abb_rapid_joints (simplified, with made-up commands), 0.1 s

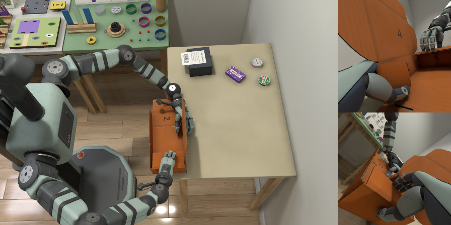R joints 116 41 31 100 -16 -26 -91, 502 -96 863, 9 37 -92, 20 90 38, 60, tips 13 5 105, 18 77 105, 3 79 105, -10 80 102. L joints 80 32 45 63 -49 -32 -41, 564 68 816, -14 -81 -57, -69 49 -53, 27, tips 20 -22 103, 17 -62 105, 4 -62 105, -10 -56 102. Torso joints 656. Base. Camera 576 -541 2155, -5 47 -88, 100 -1 -5
T_ROB_R: MoveAbsJ [115.8,40.6,31.0,100.5,-15.5,-25.5,-91.2], v10, fine, tool0;
T_ROB_R: g_MoveTo 60.0;
T_ROB_R: Set_thumb [13.0,5.0,104.6];
T_ROB_R: Set_index [17.7,76.6,105.2];
T_ROB_R: Set_middle [3.4,78.6,105.3];
T_ROB_R: Set_ring [-10.0,79.8,102.4];
T_ROB_L: MoveAbsJ [79.5,31.9,44.8,62.8,-48.8,-32.5,-41.1], v10, fine, tool0;
T_ROB_L: g_MoveTo 27.2;
T_ROB_L: Set_thumb [20.5,-22.2,103.2];
T_ROB_L: Set_index [16.9,-62.3,105.3];
T_ROB_L: Set_middle [3.5,-61.7,105.2];
T_ROB_L: Set_ring [-10.2,-56.1,101.9];
Set_torso [656.2];
Set_base [0.0,0.0,0.0];

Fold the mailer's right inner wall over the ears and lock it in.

T_ROB_R: MoveAbsJ [111.8,40.1,32.5,94.9,-19.2,-32.5,-92.3], v300, fine, tool0;
T_ROB_R: g_MoveTo 51.9;
T_ROB_R: Set_thumb [12.6,7.4,104.5];
T_ROB_R: Set_index [17.7,71.2,105.2];
T_ROB_R: Set_middle [3.4,73.6,105.3];
T_ROB_R: Set_ring [-10.0,75.8,102.4];
T_ROB_L: MoveAbsJ [78.9,31.6,44.9,62.2,-48.9,-32.8,-41.4], v50, fine, tool0;
T_ROB_L: g_MoveTo 34.3;
T_ROB_L: Set_thumb [12.3,-14.0,104.3];
T_ROB_L: Set_index [17.4,-60.5,105.2];
T_ROB_L: Set_middle [3.6,-61.7,105.1];
T_ROB_L: Set_ring [-10.3,-56.0,101.9];
